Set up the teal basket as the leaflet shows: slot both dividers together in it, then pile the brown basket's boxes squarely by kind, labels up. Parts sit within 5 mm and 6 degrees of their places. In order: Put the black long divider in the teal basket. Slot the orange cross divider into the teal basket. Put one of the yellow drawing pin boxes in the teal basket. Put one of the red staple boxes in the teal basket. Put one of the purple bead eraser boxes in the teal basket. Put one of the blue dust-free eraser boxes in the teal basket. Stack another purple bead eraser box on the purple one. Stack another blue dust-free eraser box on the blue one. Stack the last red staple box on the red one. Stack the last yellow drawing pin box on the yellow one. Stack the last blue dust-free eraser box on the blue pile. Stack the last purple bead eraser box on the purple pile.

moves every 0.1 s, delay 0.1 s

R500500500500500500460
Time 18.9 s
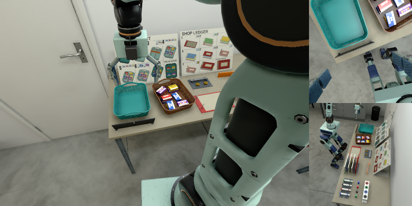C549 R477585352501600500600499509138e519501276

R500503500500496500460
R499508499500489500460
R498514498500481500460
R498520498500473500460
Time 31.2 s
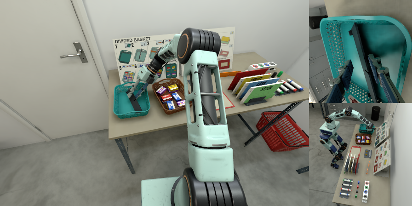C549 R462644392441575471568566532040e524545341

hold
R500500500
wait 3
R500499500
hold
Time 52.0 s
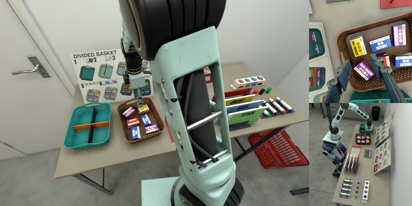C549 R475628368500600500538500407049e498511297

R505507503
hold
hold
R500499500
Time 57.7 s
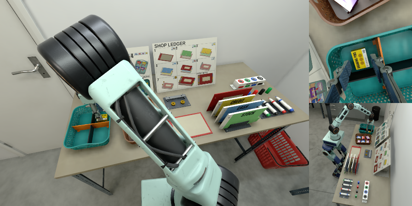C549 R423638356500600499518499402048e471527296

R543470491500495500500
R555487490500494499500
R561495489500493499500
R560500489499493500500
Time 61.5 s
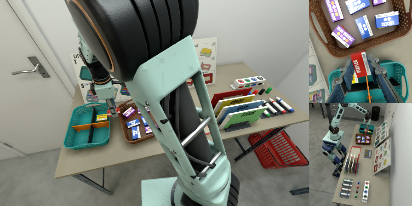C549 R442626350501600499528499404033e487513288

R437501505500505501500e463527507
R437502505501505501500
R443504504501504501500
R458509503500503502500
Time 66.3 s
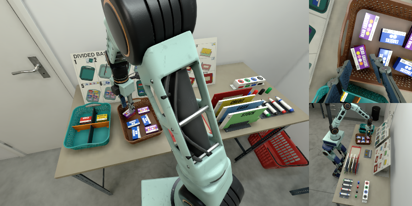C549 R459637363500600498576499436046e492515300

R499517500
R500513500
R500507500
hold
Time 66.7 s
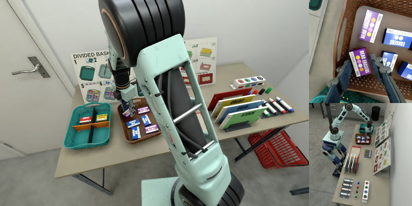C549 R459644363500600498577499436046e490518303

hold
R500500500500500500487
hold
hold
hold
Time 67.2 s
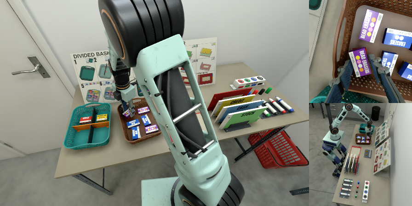C549 R459644363500600498577499436036e490518303

R500498500
R500487500
R499474499500498500500
R495465495500490500500
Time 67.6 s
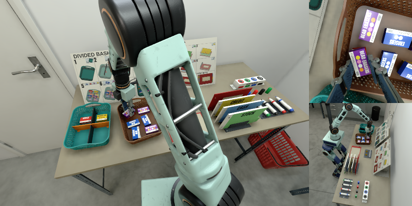C549 R459642363500600498577499436035e491517302

R491464491500480500500
R486473487500472500500
R485485484500467500500
R484494484500465500500
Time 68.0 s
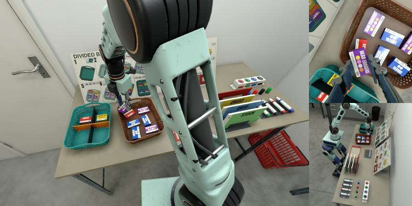C549 R455628359500600499591500459035e495512296

R483497483500464500500
R483499484500465500500
R484500484500465501500
R484500483500464501500
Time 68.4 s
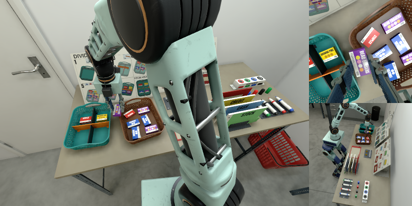C549 R448626352501600499599500511035e496511294

R484500483500464500500
R483500484500465500500
R483501484500464500500
R484500484500464500500
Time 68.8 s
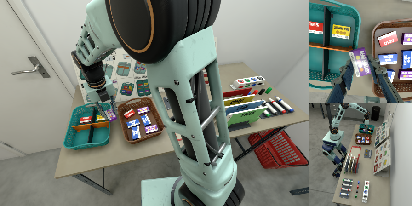C549 R441626345500600499579500561035e496511294

R483500483500464501500e496501497
R483501483500465501500
R484502483500465500500
R484504484500465500500
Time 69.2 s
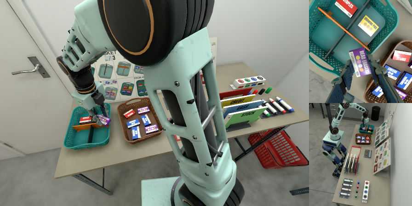C549 R433626337500600499536501593035e495511293

R485506486500468500500
R489509489500476500500
R493511493500484501500
R497507496
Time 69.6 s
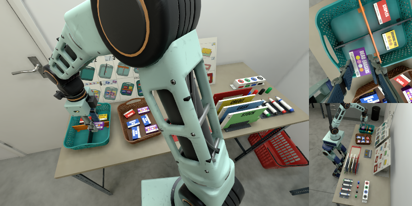C549 R427629331501600500490500600035e492513295

R499502499500498500500
hold
R500500500
R501502500
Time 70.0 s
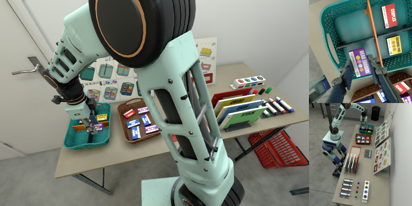C549 R426631330500600500483500599035e492513295

R501512500
R501525501
R501533501500500499500
R500535500
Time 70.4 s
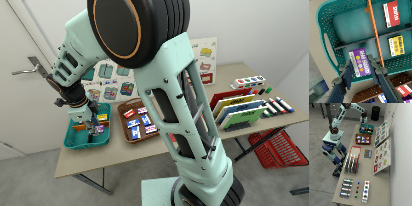C549 R427636330501600499483501599035e490515297

R500527500
R501517500
R501507500
hold
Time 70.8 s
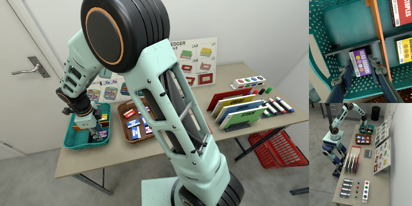C549 R427648330501600499483501599035e485520301

hold
R500501500500500500514
hold
hold
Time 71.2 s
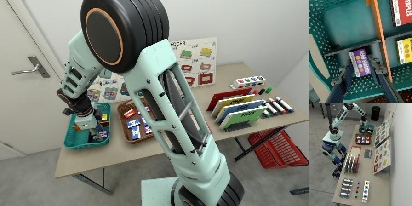C549 R427648330501600499483501599037e485520301

hold
R500493500
R499481500
R502467500500502500500
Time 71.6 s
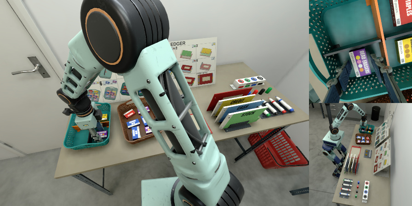C549 R427648330501600499483501599049e485519301

R506456500500506500500
R514457501500513500500
R523469500500522500500
R529484500500529500500
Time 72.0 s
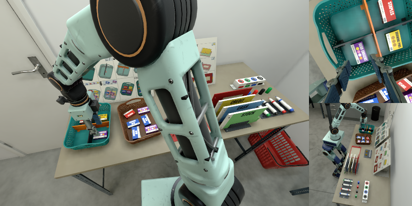C549 R430631331501600500493500600049e493512295

R531494500499531500500
R532498500499532500500
R531500501500531499500
R532500500500531499500
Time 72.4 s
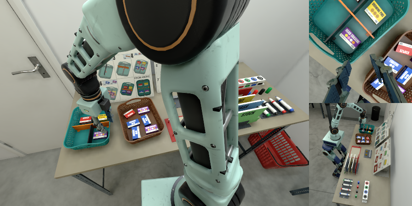C549 R443626331500600499538500593049e502507287

R532500500499532500500
R531500500499531500500
R532500500500531499500
R531502500500531499500
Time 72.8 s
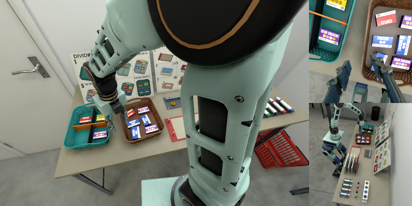C549 R457626331500600499576501565049e508504282

R530504500500530500500
R524508501499524500500
R517511500499517499500
R509510500500509499500
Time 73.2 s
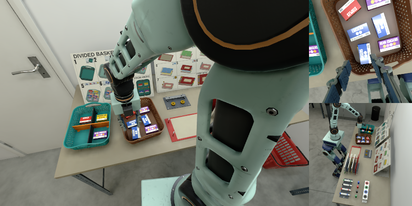C549 R469628331500600499596501527049e513503279

hold
R501501500500501500500
hold
hold
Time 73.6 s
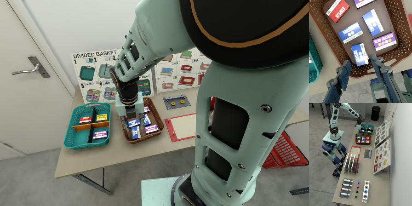C549 R472631331500600499598500518049e513503279

R499511501500499499497
R499522502
R500526502
R500523501501500500500
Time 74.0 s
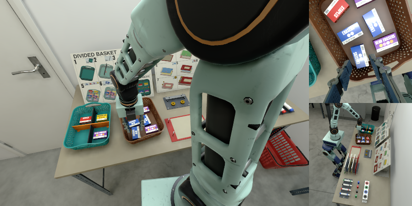C549 R472636331501600498598499519046e510504283

R500518500
R500514499
R501508499
R500502500
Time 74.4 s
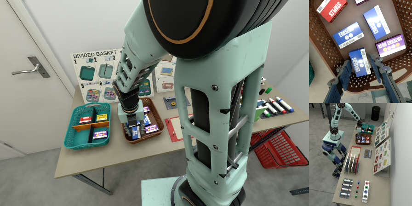C549 R472644331501600499598499519046e506506288

hold
hold
R500500500500500500487
hold
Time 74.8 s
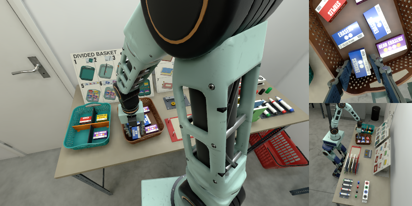C549 R472645331501600499598499519046e506506288

hold
hold
R500498500
R500488500
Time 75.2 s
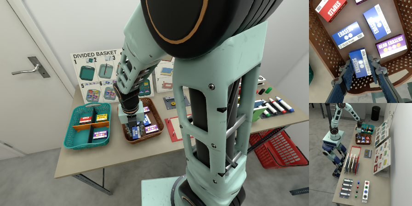C549 R472644331501600499598499519035e506506288

R498475500500501500500
R492463500500505500500
R484459499500511500500
R473469499500518500500
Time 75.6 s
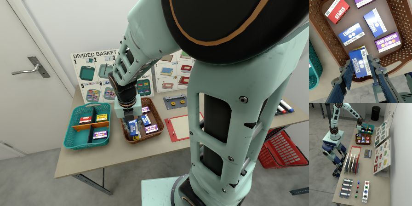C549 R469632331501600499599499513035e510504282

R464483498499524499500
R460495497499527499500
R459499497500528500500
R461500497501527500500
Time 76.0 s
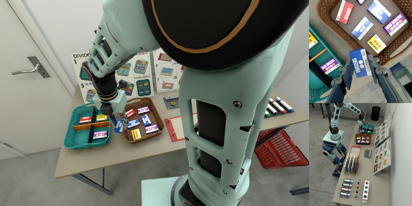C549 R454626330502600499597498477035e507504281

R461500498500527500500
R461501498500527501500
R460501497501528501500
R461500497501527501500e474510500
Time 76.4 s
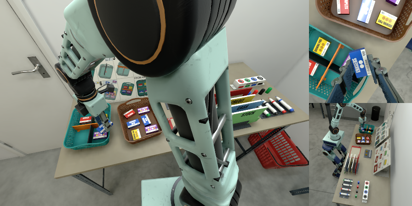C549 R437626329502600499580498440035e496508285

R461500497500527501500
R460500497500527500500
R461501498501527500500
R462503497501526501500
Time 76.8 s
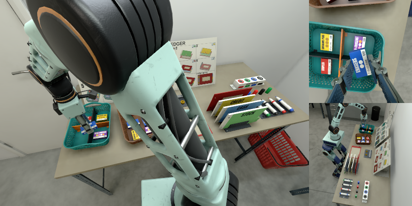C549 R419626328502600499549498413035e484514285

R466505497501524501500
R475509499501518500500
R485512499500511500500
R493509500500505501500
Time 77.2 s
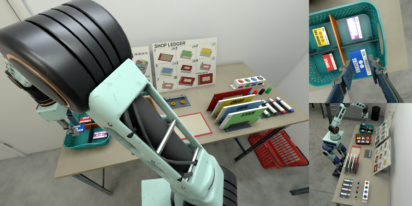C549 R407629327503600500520499402035e473520285

hold
hold
hold
R500512500500500501500
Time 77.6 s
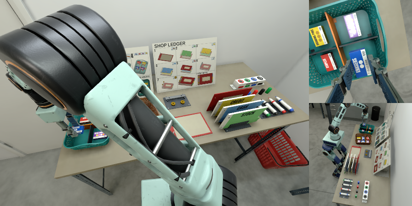C549 R405631327502600500517499401035e472522285

R501525499
R501535500500500501500
R500535500
R500528500
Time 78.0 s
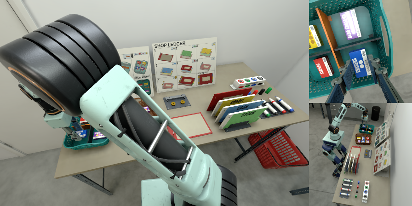C549 R406642327500600500517499401035e469524287

R500518500
R501508500
hold
hold
